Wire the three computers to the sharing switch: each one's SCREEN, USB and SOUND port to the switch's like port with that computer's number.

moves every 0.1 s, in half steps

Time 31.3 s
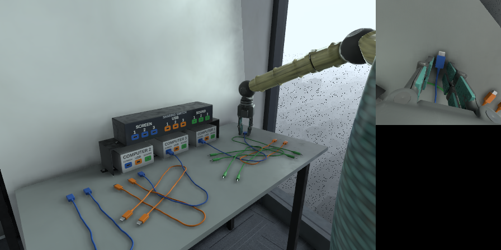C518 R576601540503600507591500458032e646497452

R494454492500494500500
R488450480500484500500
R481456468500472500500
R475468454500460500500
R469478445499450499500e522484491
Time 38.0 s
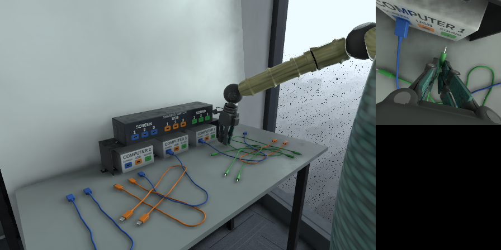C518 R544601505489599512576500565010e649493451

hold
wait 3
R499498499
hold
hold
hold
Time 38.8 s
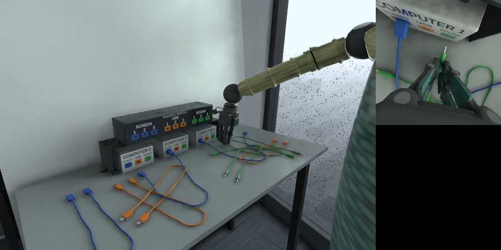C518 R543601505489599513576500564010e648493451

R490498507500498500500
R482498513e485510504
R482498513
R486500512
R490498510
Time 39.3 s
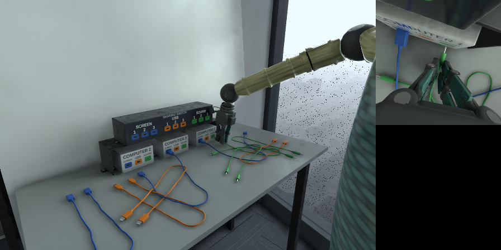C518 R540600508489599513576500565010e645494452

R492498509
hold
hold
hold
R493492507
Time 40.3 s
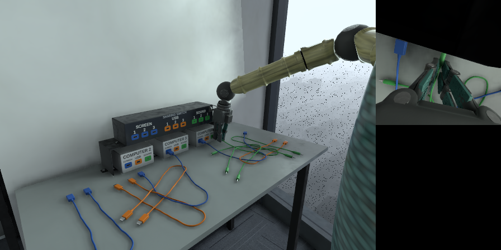C518 R538599511491599511576500565010e640494453

R493498507
R497498503
R499496501
hold
hold
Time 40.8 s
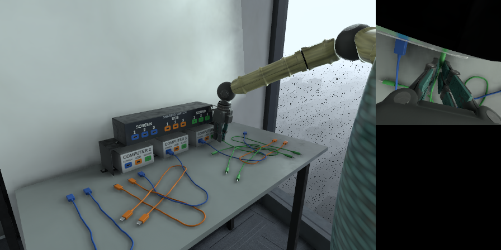C518 R538599511490599512576500565010e641494453

R497496500501500501522
R499494499
R504478493e520498497
R510462487501498501500e528488494
R511458483500492500500
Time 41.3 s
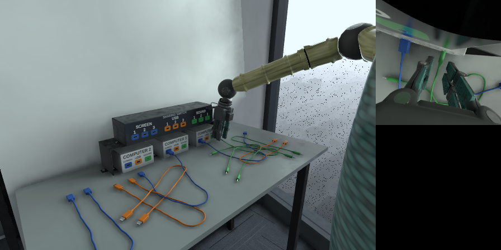C518 R538595510489599513576500565032e644492452

R507466479499484499500
R500480477497472497500
R495492476497462497500
R491496472497452494500e501510501
R490496468497444494500e500514503
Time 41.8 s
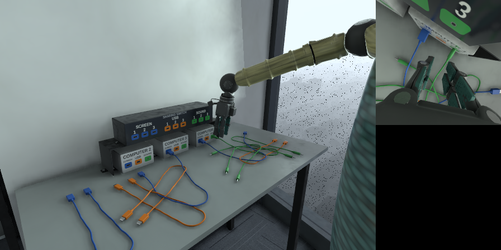C518 R539590503488599507553500585032e647491451

R488498466497442494500e499508501
R490498468498442493500e493502502
R490498468500442492500e490502502
R488498466500442494500e490500502
R491502466500442494500e490500502
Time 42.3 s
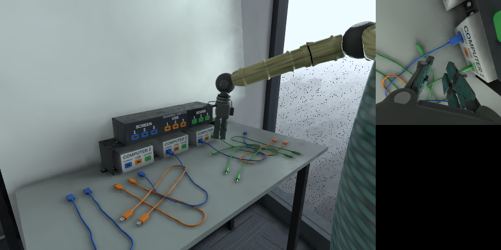C518 R536589494492600500499500600032e645492451

R491506469501444493500e490502502
R491514469501446493500e486506503
R491518472503450494500e489508503
R491524475503454494500e489510503
R493526476501458496500e485512504
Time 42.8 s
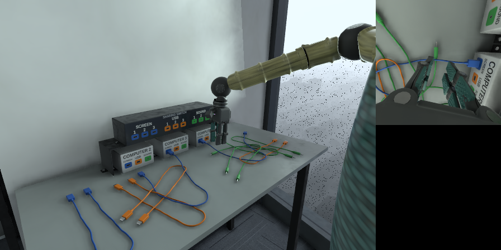C518 R534594486498600499451500587032e642494452

R493522482503468497500e489508503
R494516486501478499500e493506502
R498508493500488500500
R500502497
hold
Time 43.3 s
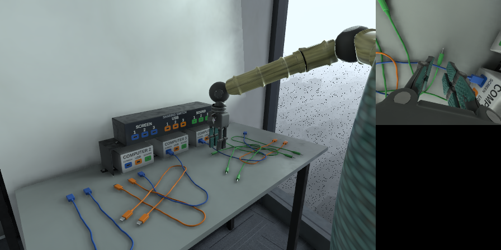C518 R533597484500600500436500577032e640495453

hold
hold
R486502486501500499490
R470506474501498499500
R460510464e465506505
R460514464500498500500
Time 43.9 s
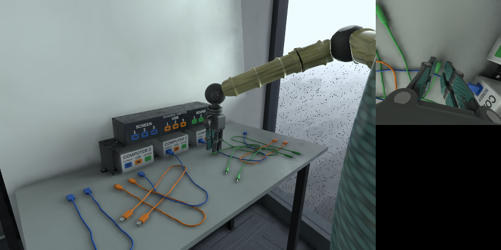C518 R527599479500600500435500576022e635495453

R476520476500498500500
R491524492
R506518506
R519508515
R523502519
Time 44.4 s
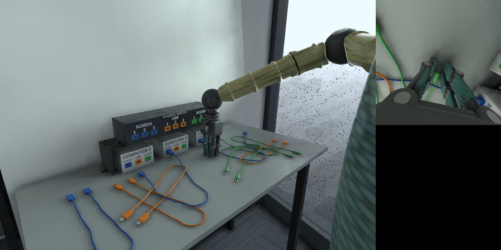C518 R526604478500600500435500576022e633497454

R523500519e520508500
R523500519
R523500519
R520500517
R516504512
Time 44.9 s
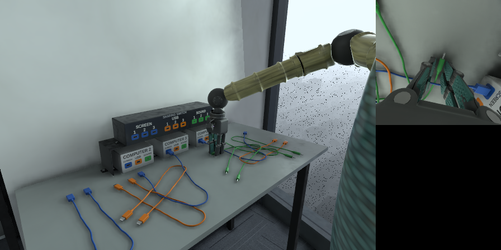C518 R532604483500600500434500575022e638498453

R509504508
hold
hold
hold
hold
R501504501500500500478
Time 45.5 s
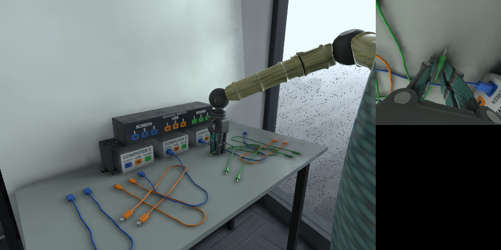C518 R533604484500600500434500576021e639498453

hold
hold
hold
R499490499
R499468499e511490497
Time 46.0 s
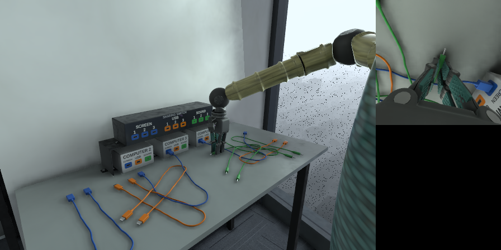C518 R533603484500600500434500576009e639497453

R499438499500504500500e517476494
R499410499500510500500e514458491
R494390497500514500500e514448488
R493384496500518500500e508450489
R493394499499524499500e503454489
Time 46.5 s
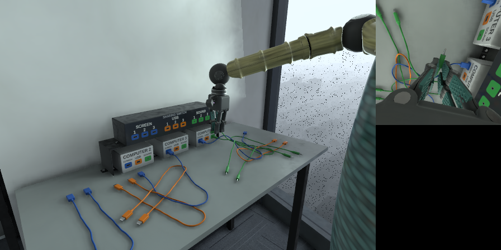C518 R532576484500600500445500583009e643487451

R490416499499534499500e496460490
R487442499499540499500e490468493
R486464497500544500500e487478496
R487482499500546500500e489486497
R490496499500544500500e484488499
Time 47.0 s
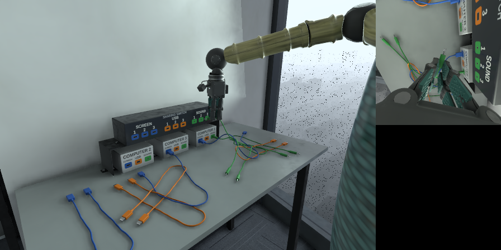C518 R529565484500600500482500598009e641479449

R489504497500542500500e486494500
R487508499500540500500
R487510499500540500500
R489510497500542500500
R489508497500540500500e487500502
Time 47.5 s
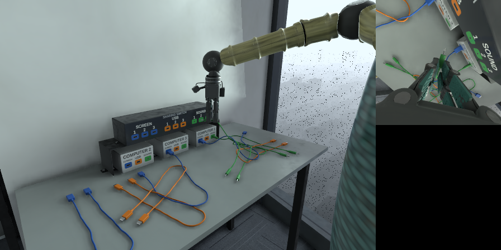C518 R526567483501600500522500598009e637477449

R490508499500540500500
R490510499500540500500
R489510497500540500500
R487508499500542500500
R489508497500542500500e489500500
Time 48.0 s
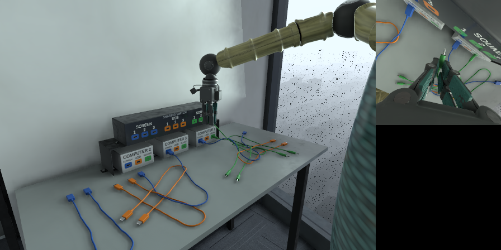C518 R523570483501600500558499582009e632475449

R489508497499538501500
R489508500499534501500
R485506507500528500500
R479506516501516501500
R482506516501508501500
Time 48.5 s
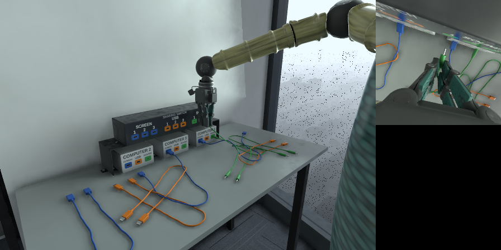C518 R519572486500600500576500565009e628476449

hold
hold
hold
hold
hold
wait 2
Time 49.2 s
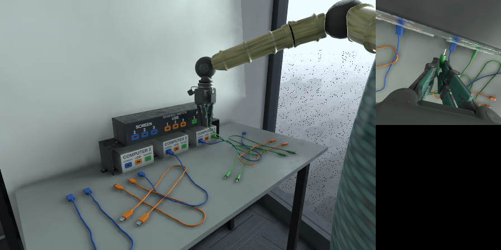C518 R519572486500600500577500564009e627476449

hold
R492502509499498499500
R486502517e482514505
R483502517
R487500513
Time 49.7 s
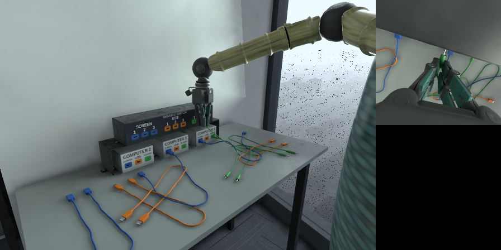C518 R516573490501600499576500565009e624478450

R489498509
R490498507
hold
hold
hold
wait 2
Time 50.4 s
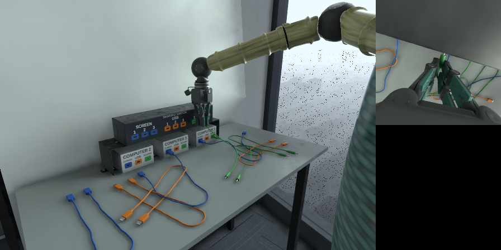C518 R516573490502600498576500565009e622478450

hold
R499500501
R503500494
R504500493
R501500496
hold
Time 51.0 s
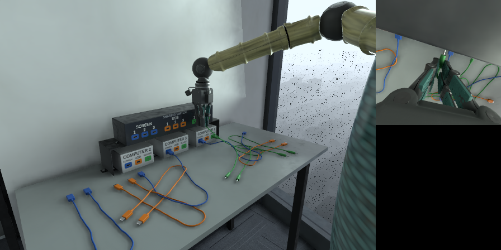C518 R516573489501600499576500565009e623478450

R496500501
R493500507
R490500510
R492498509
hold
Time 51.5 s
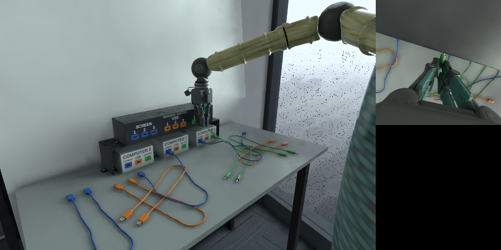C518 R516573490501600498576500565009e621478450

hold
hold
hold
R499500501e510502501
R506500494e518500501
R506496494
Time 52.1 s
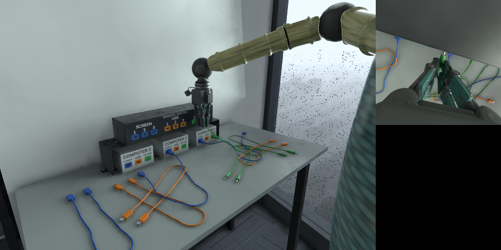C518 R516573489501600499576500565009e623478450

R503492497
R499492499
R496496501
R492500506
R490500510
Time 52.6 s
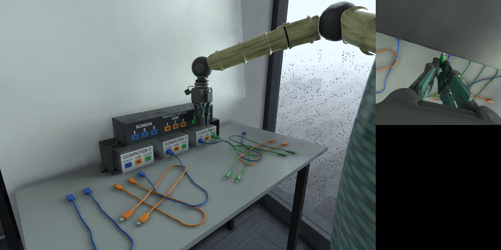C518 R515572490501600499576500565009e622478450

R493500507
R496500504
hold
hold
hold
R492494509
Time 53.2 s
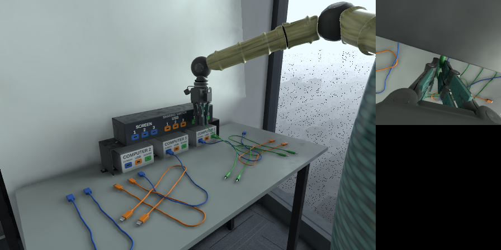C518 R515572491501600499576500565009e621478450

R488490516
R485490519
R482492519
R483496517
R489498514
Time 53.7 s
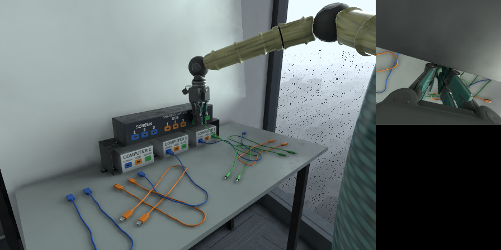C518 R513572492502600497576500565009e618479450

R493498510e511502500
R497496506e514500500
R499496504
hold
hold
R496496501504500501522
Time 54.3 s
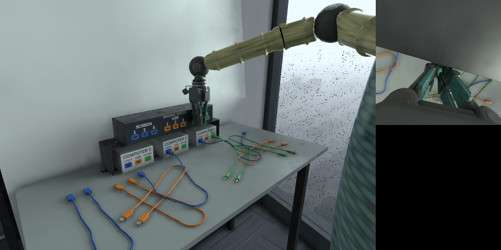C518 R513572492501600498576500565009e619479450

R499492499
R507476493
R517462488501502501500
R530458492501510501500
R544468498500520500500e547484495
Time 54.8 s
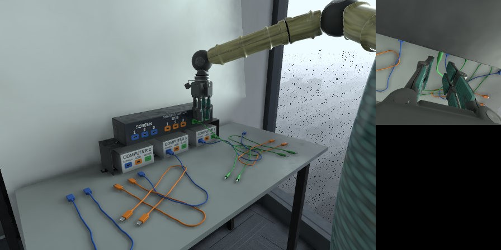C518 R517565491500600501578499563032e624474449

R564484509499534501500e559492496
R580498518499546501500e568492493
R594512524500554500500e575496492
R601522525500558500500e576498490
R602534527500560500500e576506490
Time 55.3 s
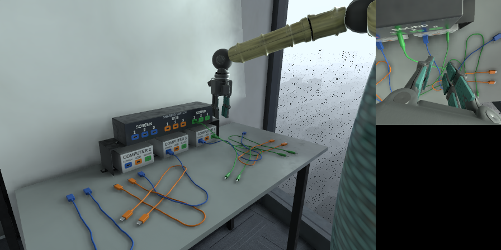C518 R539566496500600501597500523032e644472446

R602540527501560499500e573512490
R604546525501560499500e569514489
R602544527500560500500e568516488
R604544525500560500500e563514486
R604546525501560499500e561518486
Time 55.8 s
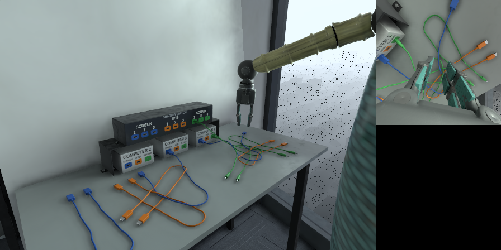C518 R568578503501600501594500466032e663476443

R601546525501560499500e558522486
R601546525501558499500e555522486
R591550524501552499500e545522488
R577552519501546499500e534520491
R555544512501534499500e520518497
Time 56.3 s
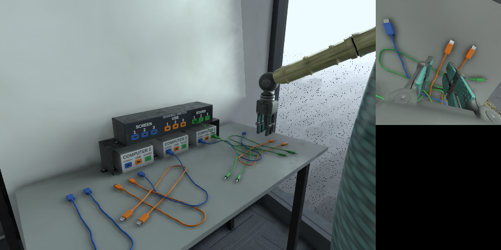C518 R594592509502600502564500423032e677482440

R534532508500520500500e513514498
R514516503500510500500e506510500
R503504500
hold
hold
hold
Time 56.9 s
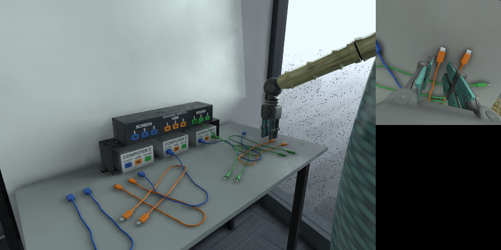C518 R599597510503600501556500417032e679485439

R499516499500496500500
R499532499500492500500
R499534499
R499526499
R500516497
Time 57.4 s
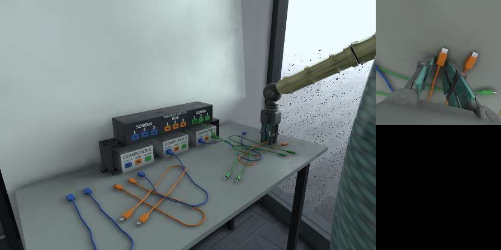C518 R599604510503600501559499419032e677487441

hold
hold
hold
hold
R499504499501500499468
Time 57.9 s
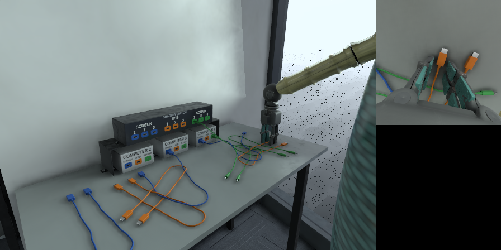C518 R599604510502600501559499419032e676487441

hold
hold
R500504500
hold
hold
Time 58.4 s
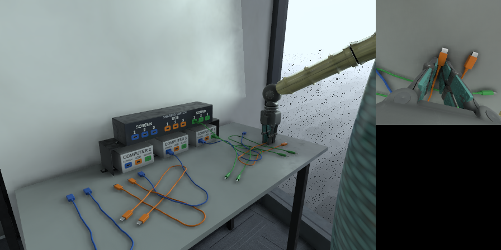C518 R599604510503600501559499419015e676486441

R500492500
R497470500501498501500e514492491
R489452497501492501500e511486491
R473446491501480499500e497482497
R452450487501466496500e480478503
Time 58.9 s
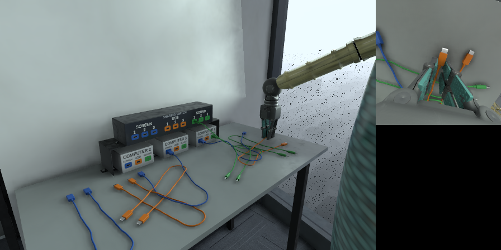C518 R596595510503600503565500424015e678484439

R436462483503454494500e466480509
R426474481504446496500e461484512
R420484482504440499500e456488513
R419494480504438499500e455492515
R418500479504438499500e455496515
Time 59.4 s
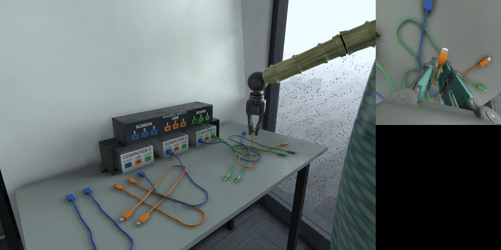C518 R576589505503600508594499467015e666480443

R418498479506440500500e456498513
R420498479506440500500e458500512
R419498477507438501500e458500512
R418500479507438501500e458504512
R422504480506442503500e461508512
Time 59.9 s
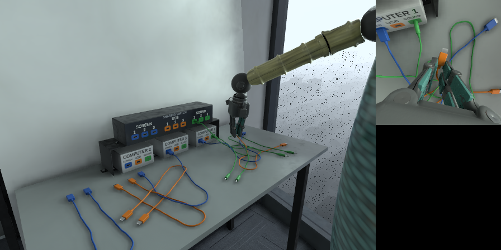C518 R554589500497599513597499525015e654479447

R428512480504446501500e461512512
R435524484504450501500e462520513
R446544487503460503500
R456544499501472504500
R465532513503484503500
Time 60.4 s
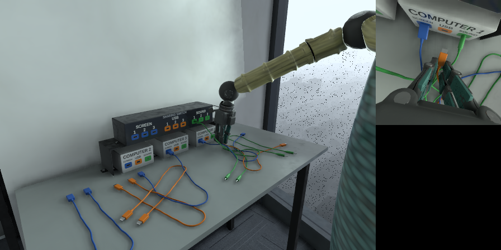C518 R537598497490599513578500562015e643485450

R476518513501494501500
R489506506
hold
R500498500
hold
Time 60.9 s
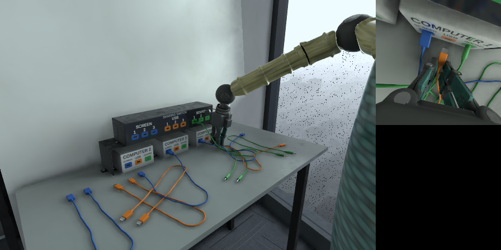C518 R534600499489599513576500565015e639487451

hold
hold
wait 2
R492500509500498500500
R485500519
R485500519500498500500e485512504
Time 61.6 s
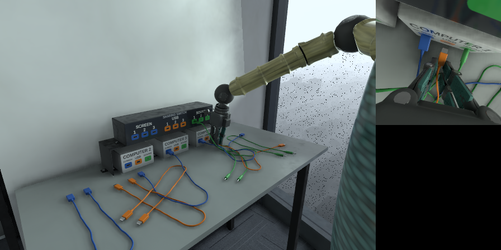C518 R533600501489599513576500565015e637487452

R488498516e492510503
R490498510e490504502
R492498509e492500500
Re496504501
hold
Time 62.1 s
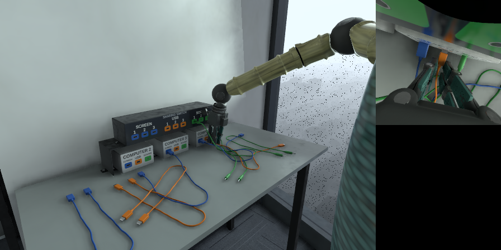C518 R531600503489599512575500566015e635489452

hold
hold
R493490507
R490484510
R483484517
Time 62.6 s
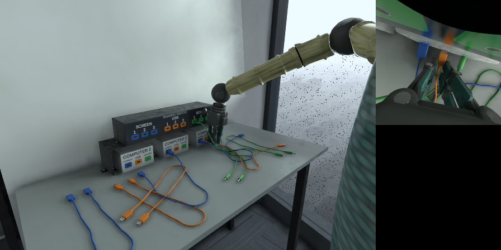C518 R531599503490599511575500566015e635489452

R479490522
R482494519
R488498516
R493498510
R497498506
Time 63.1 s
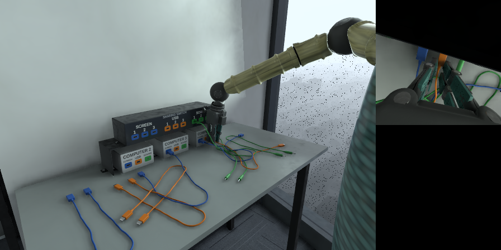C518 R530599504490599511576500566015e633489452

R497498503
R497496503
hold
hold
R497496500503500503517
R499494499
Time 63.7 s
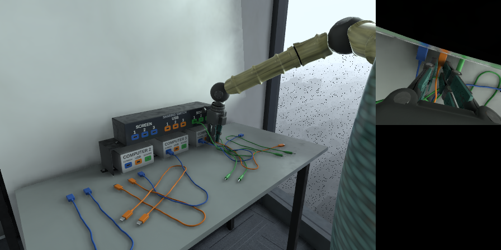C518 R529599504489599512576500565017e634488452

R506478494
R513464487503498500500e525484494
R517458483501490499500
R518466484499482499500
R521480487499472499500
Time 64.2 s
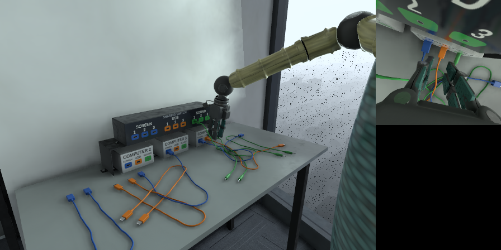C518 R533591501488599512571500571032e640484451

R525492488499462499500
R529496487499452499500e541516498
R534498485500444497500e545518496
R538500484500442497500e547518495
R535498484500440497500e541516495
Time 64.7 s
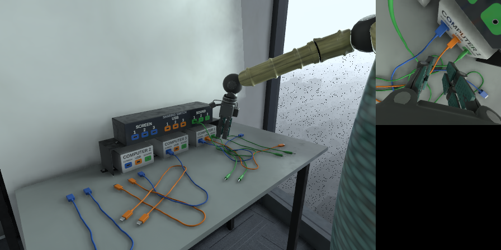C518 R541590497486599505531499595032e652488449

R537498485500440497500e535514495
R537500485499442496500e534514494
R535500484501442496500e531512494
R537500485501440496500e531512494
R537498485501440496500e528510494
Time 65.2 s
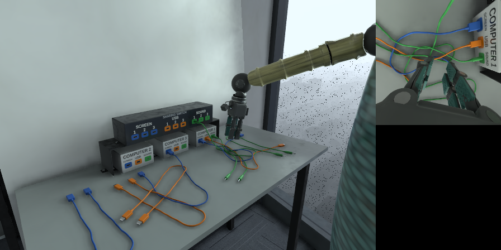C518 R551589493488599498475499597032e662491448

R538500484501442496500e530510492
R535500484500442497500
R535500484500440497500
R537500485503440497500
R537500485503442497500e528508491
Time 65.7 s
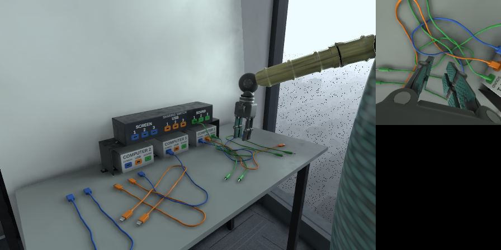C518 R562590489493599493426499568032e669493445

R535498484503442497500e528510491
R535498484503440497500e525506491
R537500485503440497500e527504490
R537500485501442499500e527508490
R537500485501442499500e528506488
